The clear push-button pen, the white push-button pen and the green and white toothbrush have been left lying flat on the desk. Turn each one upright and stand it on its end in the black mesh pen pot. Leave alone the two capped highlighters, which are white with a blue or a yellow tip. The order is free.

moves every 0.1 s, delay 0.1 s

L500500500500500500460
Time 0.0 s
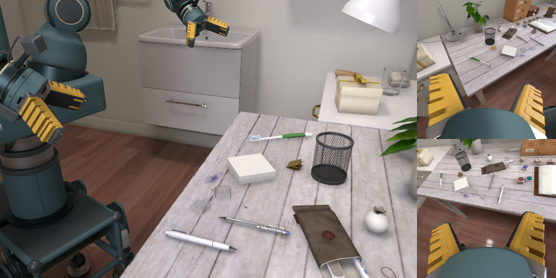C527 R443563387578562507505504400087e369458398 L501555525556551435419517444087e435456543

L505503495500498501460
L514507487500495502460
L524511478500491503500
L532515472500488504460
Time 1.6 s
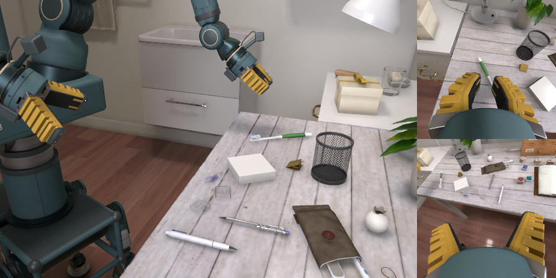C527 R443563387578562507505504400087e369458398 L539581490572565476466502406023e469473513

L515522488500486504500e502524415
L517525485500484505500e499533412
L517531484500480506500e495544415
L516538487500476507500e494553426
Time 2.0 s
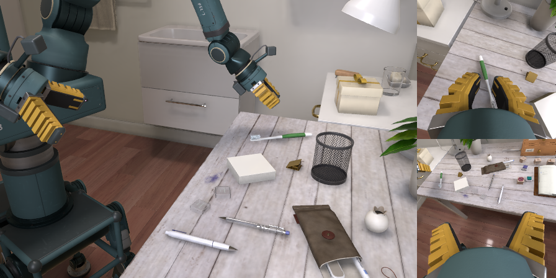C527 R443563387578562507505504400087e369458398 L546590485571570489485500401023e470482482

L512540490500475508500e496552445
L506535494500479507500e499540467
L502525498500485504500
L500512500501493502500
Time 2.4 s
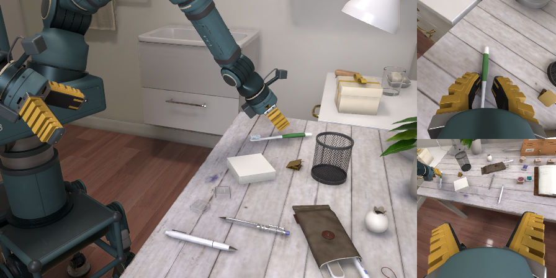C527 R443563387578562507505504400087e369458398 L550605481563577510517499401023e469500459

hold
L499500500500500500500
hold
hold
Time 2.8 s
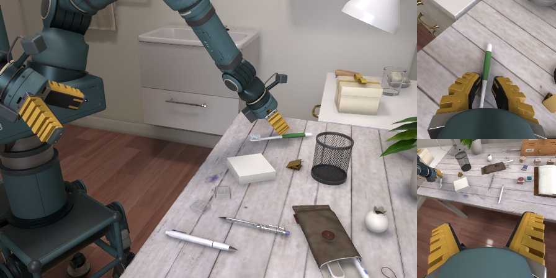C527 R443563387578562507505504400087e369458398 L550607481562577513520500402023e469504457

L500502501
L500504501
L500506501500501501500
L500506500
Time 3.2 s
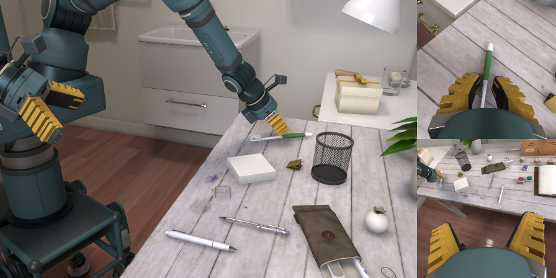C527 R443563387578562507505504400087e369458398 L550608481562577513520500402023e469504457

L500505500
L499506500
L500506500
L500506500e499508495
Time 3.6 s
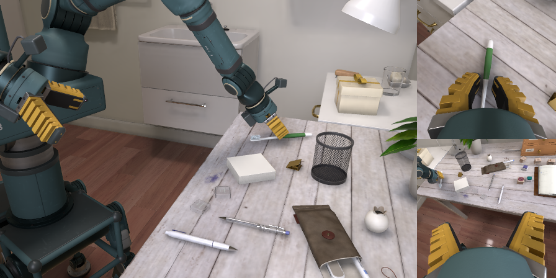C527 R443563387578562507505504400087e369458398 L550610481562578512519500402023e470506457

L500506500
L499506500
L500506501
L500506501
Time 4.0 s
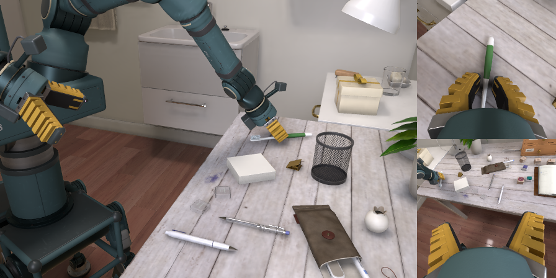C527 R443563387578562507505504400087e369458398 L550613481562578512519500402023e470509456

L500500500
hold
hold
hold
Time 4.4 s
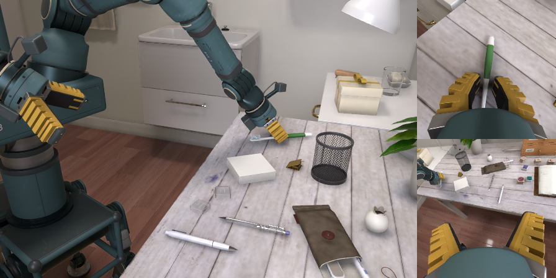C527 R443563387578562507505504400087e369458398 L550613481562578512519500402023e470509456

hold
hold
L500502500500500500490
L500504500500500500490
L500504500500500500490
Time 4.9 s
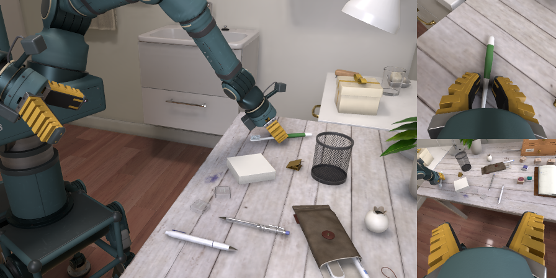C527 R443563387578562507505504400087e369458398 L550613481562577512519500402023e470509456

hold
hold
L500503501500500500492e498504496
L500502501e498505495
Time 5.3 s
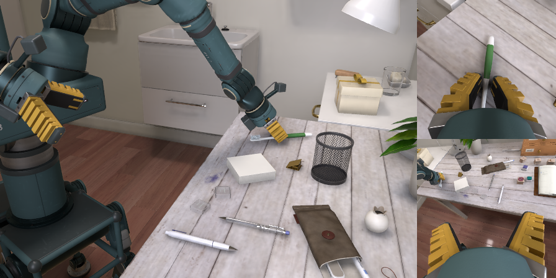C527 R443563387578562507505504400087e369458398 L550613481562577512519500402018e470510456

Le498504496
L500502500
hold
hold
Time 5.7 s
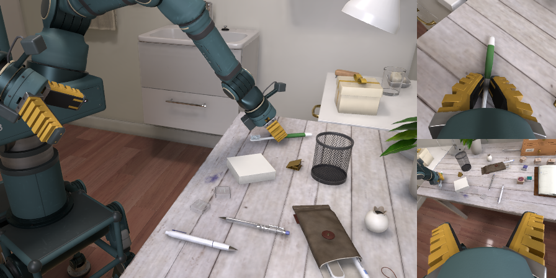C527 R443563387578562507505504400087e369458398 L550613482562577512519500402009e469511454

L501502499500500500497
hold
hold
hold
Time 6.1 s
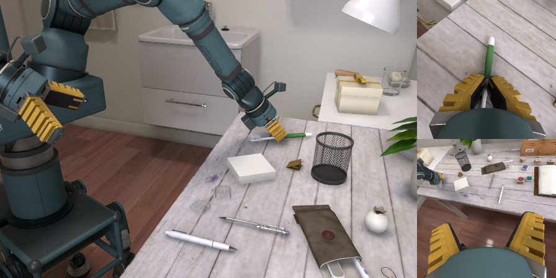C527 R443563387578562507505504400087e369458398 L550613481562577512519500402003e469511454

L500495500504505501500
L501487499509511501500e492495493
L502476496514518501507e486494487
L503469493517523501500e484489488
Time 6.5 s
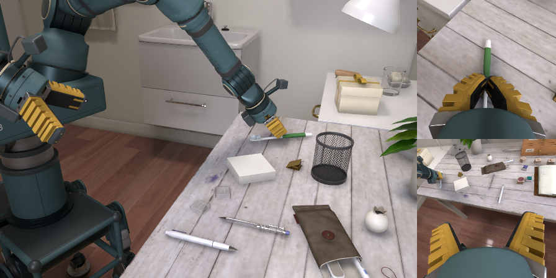C527 R443563387578562507505504400087e369458398 L550609481563577512509508401000e468509453

L505467491519525501500e486485493
L504480494512516501500e493489498
L502493497
L501499500501501500500
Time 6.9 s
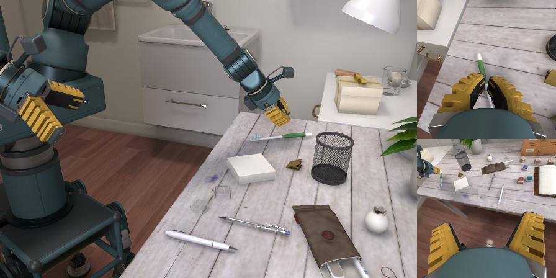C527 R443563387578562507505504400087e369458398 L551599478565576510482528406006e462505450

hold
hold
L500500500
hold
L500502500499498500513
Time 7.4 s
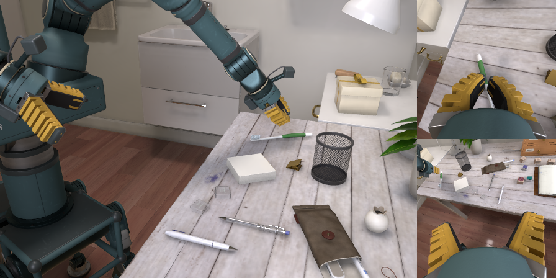C527 R443563387578562507505504400087e369458398 L552598478565575510482529406006e462505450

L499507502494493499500
L498512504490487498500
L498517506486481498500
L498519506484479497500
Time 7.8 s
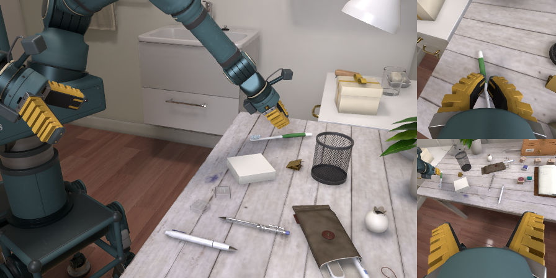C527 R443563387578562507505504400087e369458398 L551602479565575511494519402012e463506450

L498518505485481497500e503515497
L498516504489485498500e500518493
L499515502494492499500e499519492
L500515501
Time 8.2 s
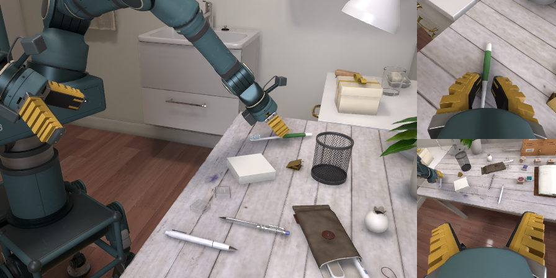C527 R443563387578562507505504400087e369458398 L550609481564575513520500402021e465512449

L500513500500500500500
L500508499
L499504499
hold
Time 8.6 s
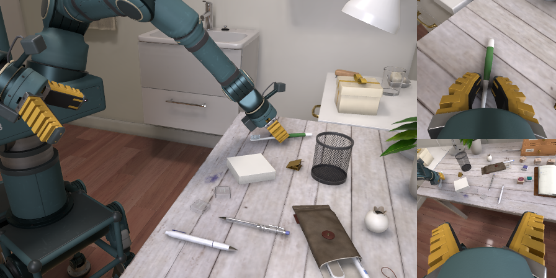C527 R443563387578562507505504400087e369458398 L550613482565575513520500402021e465518447

hold
L499505499500500501490
L499506499500500501490
L499506499500500500490
hold
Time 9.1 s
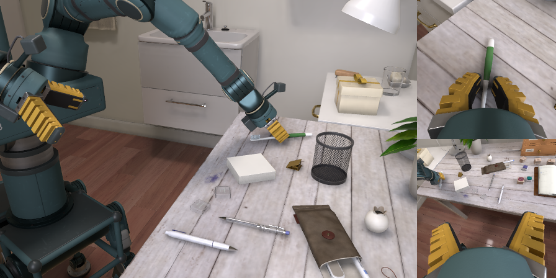C527 R443563387578562507505504400087e369458398 L551613482565575513520500402021e465518447

L499506499500500501500
L499506500500500501492
hold
L499506500500500501497
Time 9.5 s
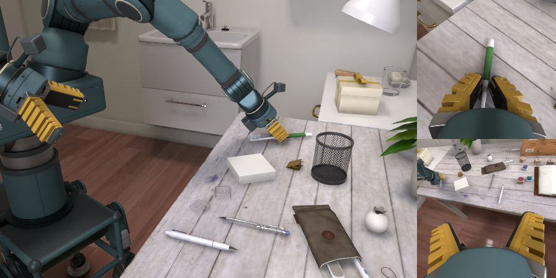C527 R443563387578562507505504400087e369458398 L551613482565575513520500402012e465518447

hold
hold
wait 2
L499505500
hold
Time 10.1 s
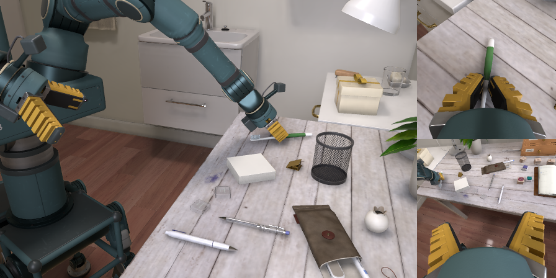C527 R443563387578562507505504400087e369458398 L551613482565575513520500402008e465518447

hold
hold
hold
hold
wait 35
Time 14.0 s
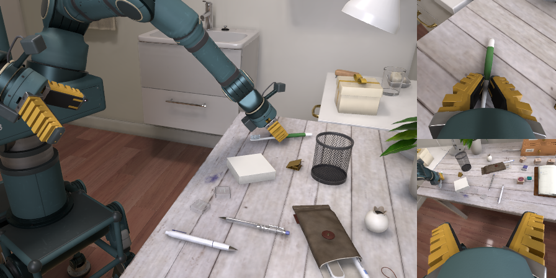C527 R443563387578562507505504400087e369458398 L550613482565575513521500402008e465518447

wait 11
L499503499
L499502499
L500500499
L500498500501501500500
L500492500504506500500
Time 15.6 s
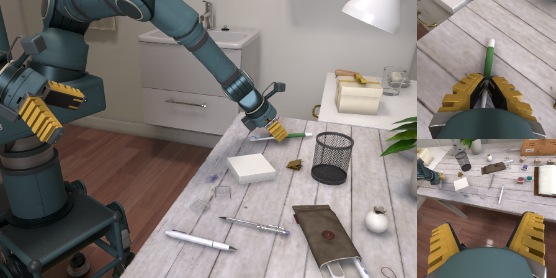C527 R443563387578562507505504400087e369458398 L550613481564575513520500402006e465517447

L500484499508511501500
L502475497514518501495
L504469494518523502500
L504474493516521501500
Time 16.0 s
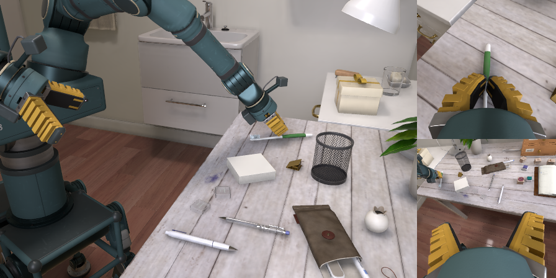C527 R443563387578562507505504400087e369458398 L551606481566575512506511401003e462514446

L503486496508511501500
hold
L501500500500500500500
hold
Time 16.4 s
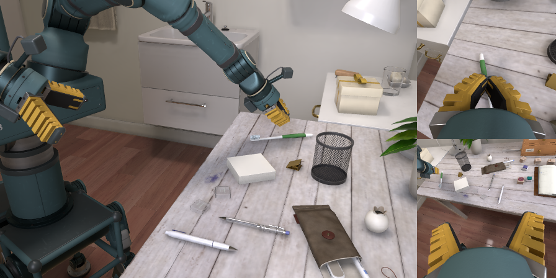C527 R443563387578562507505504400087e369458398 L552599479566574510486525404000e460510445

hold
hold
L504505502497496505527
L509509504494492508500
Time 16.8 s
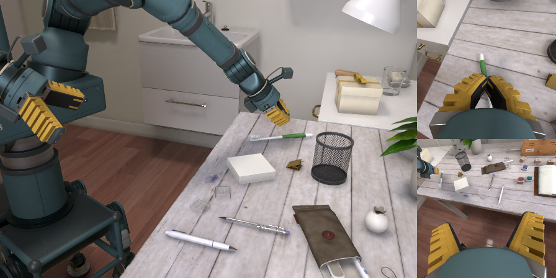C527 R443563387578562507505504400087e369458398 L552600479566574510487525404000e460511445

L512508505493491508500
L508508503495493507500
L507504501495494506500
L508503502495494506500
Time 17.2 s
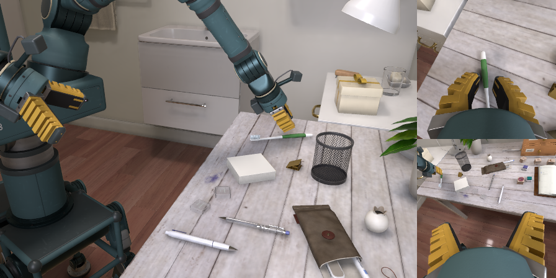C527 R443563387578562507505504400087e369458398 L555603480557582511495517402029e473500466

L511504504495493507500
L514507504493490510500
L514510502491488512500
L514510503490488512500
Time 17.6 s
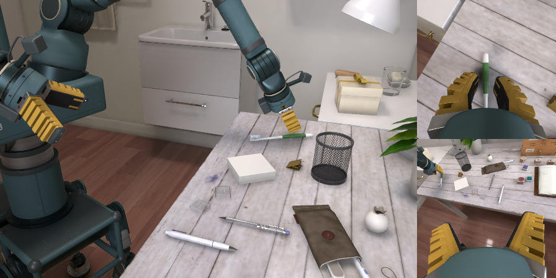C527 R443563387578562507505504400087e369458398 L560605482547588511505510401029e484499493

L511511502492491509500
L506514501495495505500
L501516499
L499514500
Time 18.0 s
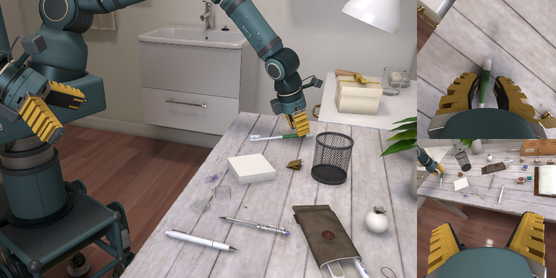C527 R443563387578562507505504400087e369458398 L565610483534594507518500402029e489509506

L500509500
L500505500
hold
hold
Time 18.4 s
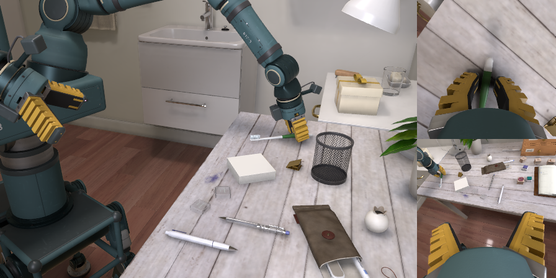C527 R443563387578562507505504400087e369458398 L564613483534594506518500402029e490512505

L500504499500500500490
L500505499500500500490
L500505499500500500490
hold
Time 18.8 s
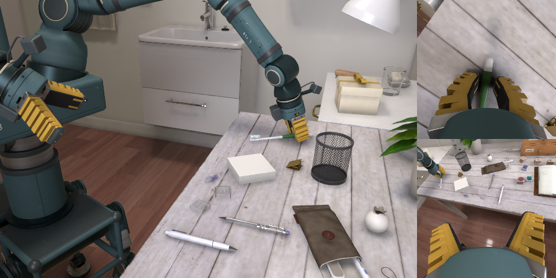C527 R443563387578562507505504400087e369458398 L564613483534594506518500402029e490512505

hold
L500504499500501500485
hold
hold
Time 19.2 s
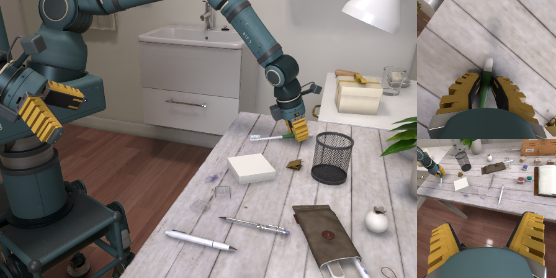C527 R443563387578562507505504400087e369458398 L564613483534594506518500402022e490512505

hold
hold
hold
hold
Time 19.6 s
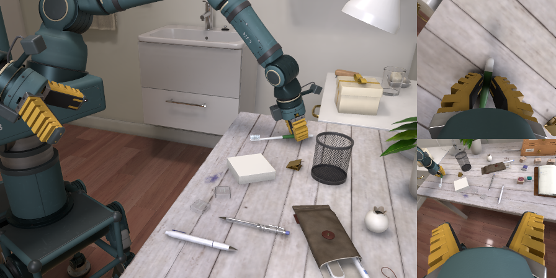C527 R443563387578562507505504400087e369458398 L565613483534594506517500402013e490512505

L500505501500500500495
hold
L500504501
L500503501
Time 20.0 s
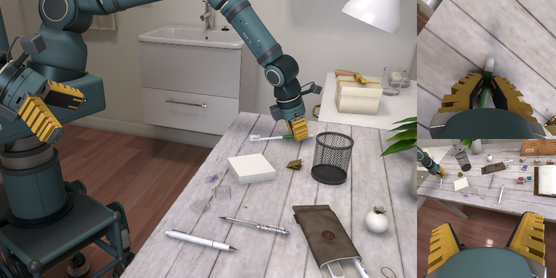C527 R443563387578562507505504400087e369458398 L564613483534594506517500402012e490512505

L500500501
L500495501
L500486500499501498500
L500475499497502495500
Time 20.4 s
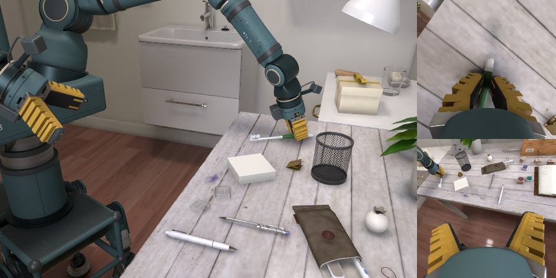C527 R443563387578562507505504400087e369458398 L564613483534594506517500402012e490511506

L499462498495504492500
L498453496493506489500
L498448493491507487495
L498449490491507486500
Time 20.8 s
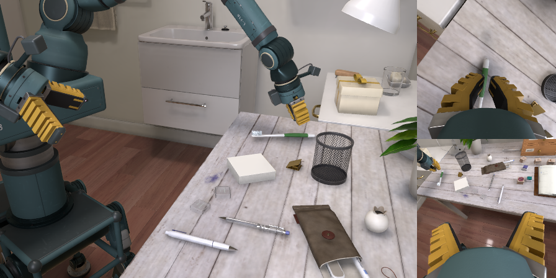C527 R443563387578562507505504400087e369458398 L564598482544590498512492401005e485498508

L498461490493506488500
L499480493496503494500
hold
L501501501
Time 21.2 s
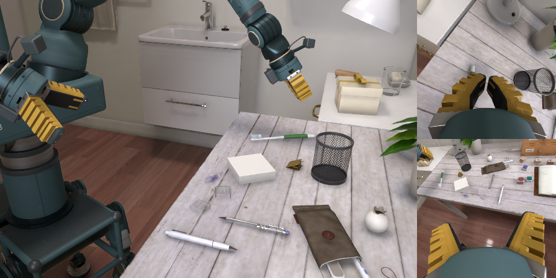C527 R443563387578562507505505400087e369458398 L563582479557581485501481402006e478485507

hold
hold
L489506499501499500517
L478511499502499501500
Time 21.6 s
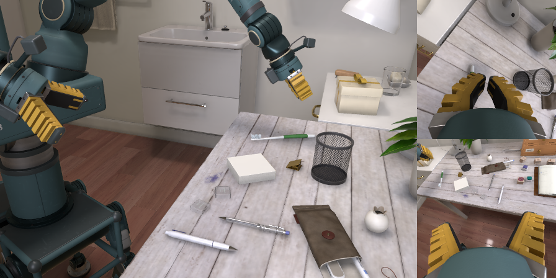C527 R443563387578562507505504400087e369458398 L563582479557581485502481402006e478485507

L470514498503498501500
L468516500504498501500e482497440
L466519499505497501500e480504437
L463524500505496501500e480512437
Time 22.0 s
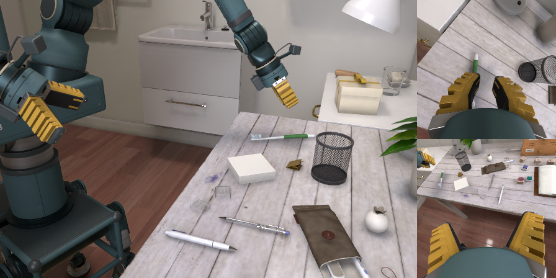C527 R443563387578562507505504400087e369458398 L553588478556582489504484401025e472482488

L463527499506496501500e480519439
L466532500508495501500e482527443
L475532500508495501500e486530454
L484529500507496501500e491530465
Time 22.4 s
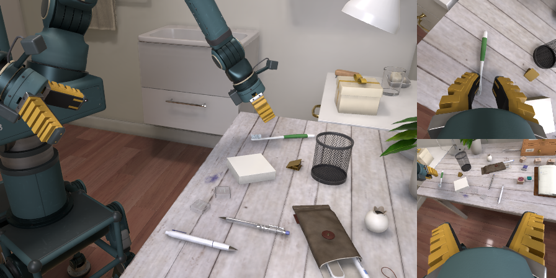C527 R443563387578562507505504400087e369458398 L538599478555583500510493401025e464489463

L493520501505497501500e495522479
Le498511491
hold
hold
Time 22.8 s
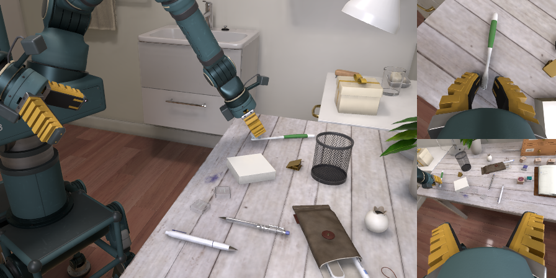C527 R443563387578562507505504400087e369458398 L534607479554584508515500401025e462498453

hold
L501508500500501501500
L502515500
L501515501
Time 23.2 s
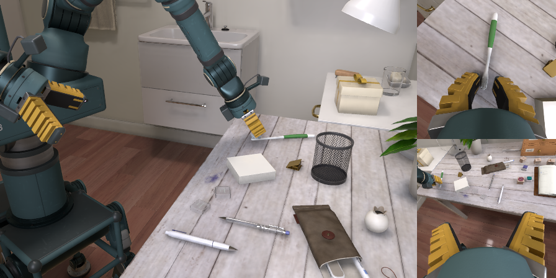C527 R443563387578562507505504400087e369458398 L534608478554584508514500401025e462499453

L500510500
hold
hold
hold
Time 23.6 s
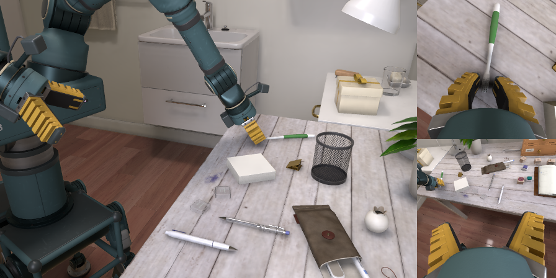C527 R443563387578562507505504400087e369458398 L534613479554584508514500401025e464503452

L500500500500501500481
hold
L500501500500500500500
hold
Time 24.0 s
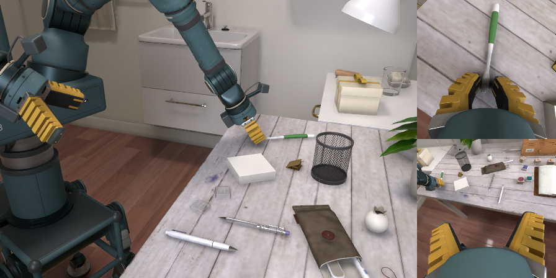C527 R443563387578562507505504400087e369458398 L534613479554584507513500401016e464503452

hold
hold
hold
L500500500500500500497
hold
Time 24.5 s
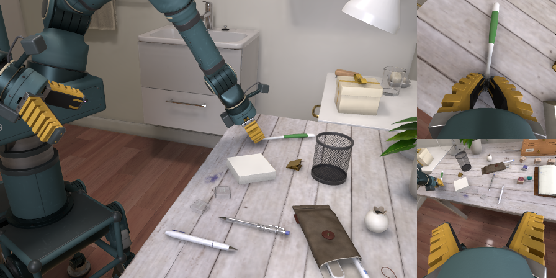C527 R443563387578562507505504400087e369458398 L534613479554584507513500401008e464503452

hold
hold
hold
hold
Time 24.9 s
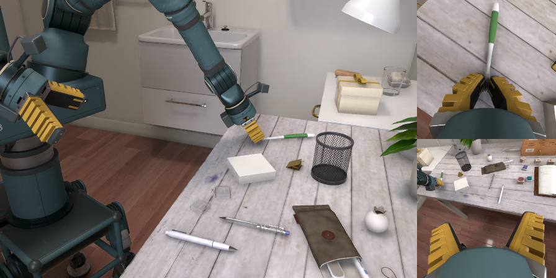C527 R443563387578562507505504400087e369458398 L534612479554584507513500401007e464503452

L501497500
L501493500
L500488500
L500486500
